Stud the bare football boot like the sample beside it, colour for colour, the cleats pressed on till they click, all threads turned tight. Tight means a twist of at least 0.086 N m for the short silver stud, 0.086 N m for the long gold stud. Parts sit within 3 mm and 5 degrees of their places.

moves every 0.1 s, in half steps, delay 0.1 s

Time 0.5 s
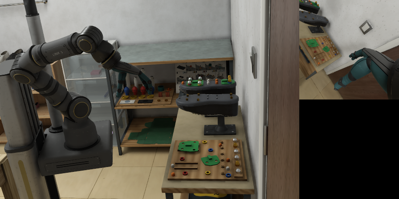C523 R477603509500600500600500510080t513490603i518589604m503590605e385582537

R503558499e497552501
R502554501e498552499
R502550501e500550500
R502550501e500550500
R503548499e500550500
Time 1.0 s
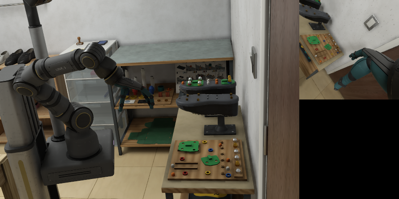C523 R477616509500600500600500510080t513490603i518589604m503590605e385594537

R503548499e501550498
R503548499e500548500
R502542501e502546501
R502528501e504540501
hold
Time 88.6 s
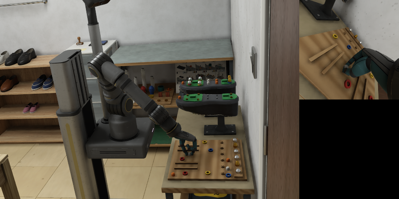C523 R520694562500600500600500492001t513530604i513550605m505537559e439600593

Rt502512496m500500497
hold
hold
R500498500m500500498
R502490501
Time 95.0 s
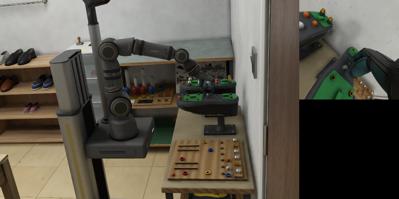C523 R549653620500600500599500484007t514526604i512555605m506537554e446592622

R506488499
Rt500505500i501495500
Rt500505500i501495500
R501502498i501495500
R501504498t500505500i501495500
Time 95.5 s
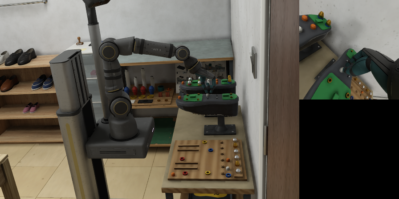C523 R550650620500600500599500484000t513532605i513549606m506537562e446592623

R498510499i501495500
R498514499t500503499i500497499
R498520499t501509497i501491497m500500499
R499526497t501513496i502486495m500500497
R501530498t502519493i503483493
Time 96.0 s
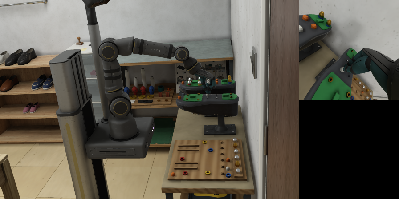C523 R550651620501600500599499484000t512535605i514543605m506537562e446592623

R501532498t502515496i502489496m500500497
Rt502511497i501494498m500500497
Rt502510497
hold
hold
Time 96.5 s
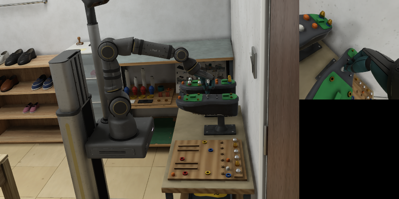C523 R549651620501600500599499484000t511536605i515543605m506537557e446592623

R501512491t502508498i500495498
R503494481501504503500t502499499i499502500m500500502
R505484453499516502500t501490499i498511500m499500504
R504478424500530500500t500487499i498514500m499500505
R502486406500538500500
R505504398500542500500m500500502
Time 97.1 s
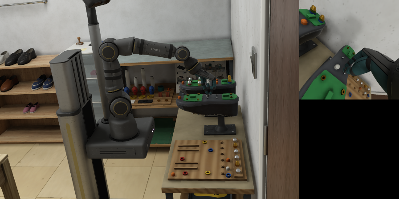C523 R550649614500600500597500476001t513529605i514549606m505537561e446592622

R504522395500544500500
R505530398498544499500i500501500
R503534400498544499500
R503538400500544500500
R505540401500544500500
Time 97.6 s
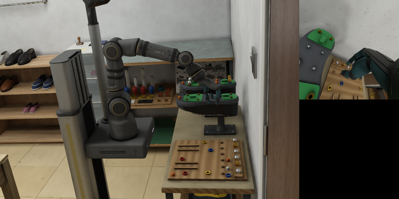C523 R551654589500600500582500442012t513522604i513557605m505537563e455592622

R505542401500542500500
R505542401497542501500
R504542402497544501500
R504542402498544499500
R504542402500544500500e573528488
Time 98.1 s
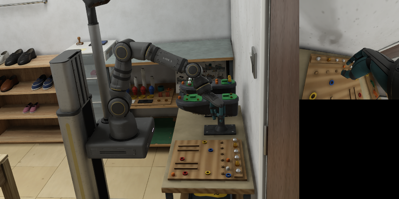C523 R552663567500600500558500418012t513522604i513557605m505537563e468595619

R504542402500542500500
R506542403500542500500
R504542402498542499500
R504544402498542499500
R503550411498538499500
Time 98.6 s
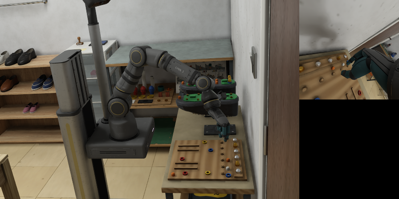C523 R553673544500600501528501404012t513522604i513557605m505537563e485604614

R503554426498530499500
R501552451498518499500
R500542471
R500526488500502500500
hold
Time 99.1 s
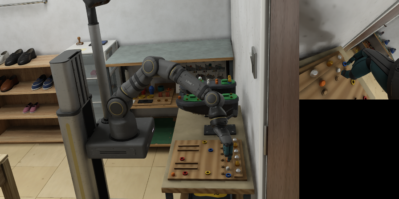C523 R553684532500600500510500401012t513522604i513557605m505537563e493613608

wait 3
R500500500
hold
hold
R500510500
R500520500
R500530500
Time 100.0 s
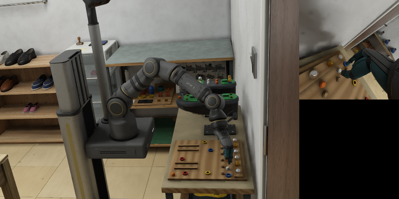C523 R553686531500600500510500401012t513522604i513557605m505537563e494614608

R500532500
R500532500
R500528500
R500520500
R498514499
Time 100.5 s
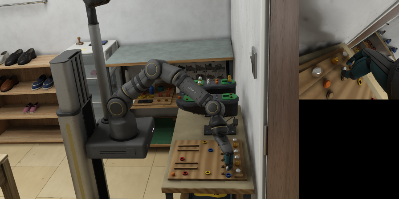C523 R553692531500600500510500401012t513522604i513557605m505537563e496616608

hold
R500502500
hold
Rt500505500i500495500
hold
Rt500505500
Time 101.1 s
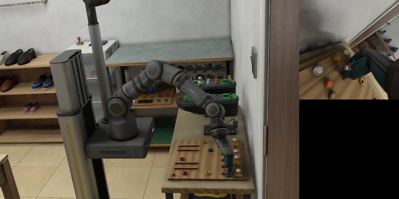C523 R553694531500600500510500401010t513524604i513556606m505537563e496616608

Rt500505500i501493500
Rt500504500i501494500
R500502500t500504500i501493500
Rt500502499i500494498
Rt500506498i501490497m500500498
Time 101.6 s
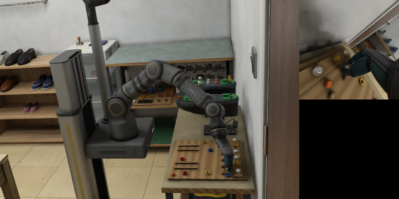C523 R553693531500600500510500401003t513529605i513552607m505537563e496616608

Rt501511496i502486494m500500497
Rt501513496i502486495
Rt501513496i502486495m500500497
Rm500500497
hold
